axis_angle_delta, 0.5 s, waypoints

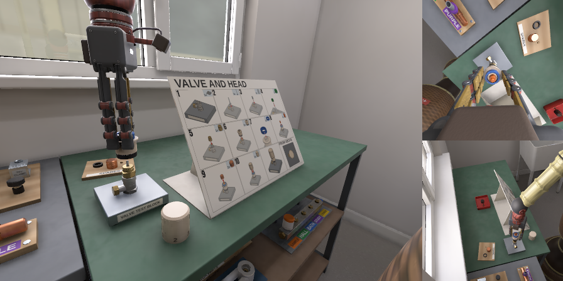R 552 -201 934, 0 0 -100, 56 -83 0, 45. Base. Camera 241 48 1046, 42 -85 -31, -89 -45 4

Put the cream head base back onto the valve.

position: 0.1 0.0 -0.8; gripper: 3.5
base: 0.0 0.0 0.0
